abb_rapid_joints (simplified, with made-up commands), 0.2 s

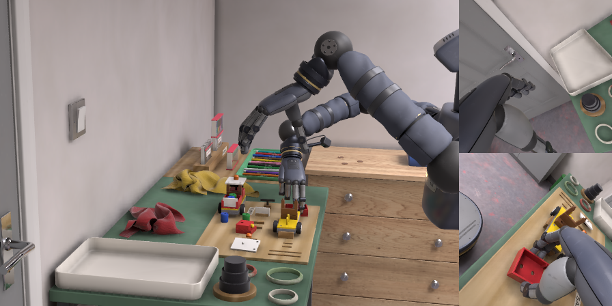R joints 104 64 -115 106 -53 57 113, 448 -229 882, 0 0 -100, -6 100 0, 44, tips 15 17 125, 24 76 125, 7 76 125, -10 40 65, -21 39 59. L joints 121 66 -80 91 88 -95 25, 520 390 1200, 0 0 -100, -100 0 0, 96, tips 15 12 123, 21 -106 124, 4 -106 125, -13 -107 122, -28 -104 102. Torso joints 620. Camera 533 1865 1550, 5 -97 -24, -100 -6 2
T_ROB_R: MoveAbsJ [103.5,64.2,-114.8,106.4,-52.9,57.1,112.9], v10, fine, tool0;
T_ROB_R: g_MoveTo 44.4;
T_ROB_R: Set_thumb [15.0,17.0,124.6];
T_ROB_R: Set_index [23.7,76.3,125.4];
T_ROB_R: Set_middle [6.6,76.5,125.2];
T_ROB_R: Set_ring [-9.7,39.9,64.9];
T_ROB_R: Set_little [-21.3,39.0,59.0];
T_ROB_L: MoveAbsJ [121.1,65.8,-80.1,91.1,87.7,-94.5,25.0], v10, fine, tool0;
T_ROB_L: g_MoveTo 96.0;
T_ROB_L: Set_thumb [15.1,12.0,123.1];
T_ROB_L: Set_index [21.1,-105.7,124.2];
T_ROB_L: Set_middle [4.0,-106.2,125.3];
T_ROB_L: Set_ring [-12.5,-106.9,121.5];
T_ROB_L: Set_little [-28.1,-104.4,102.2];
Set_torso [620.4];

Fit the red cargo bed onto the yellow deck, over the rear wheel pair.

T_ROB_R: MoveAbsJ [103.6,64.2,-114.8,106.4,-52.9,57.2,112.9], v10, fine, tool0;
T_ROB_R: g_MoveTo 28.5;
T_ROB_R: Set_thumb [16.0,34.4,121.6];
T_ROB_R: Set_index [22.7,68.3,124.4];
T_ROB_R: Set_middle [6.5,69.4,123.2];
T_ROB_R: Set_ring [-9.7,39.9,61.9];
T_ROB_R: Set_little [-20.3,39.0,56.0];
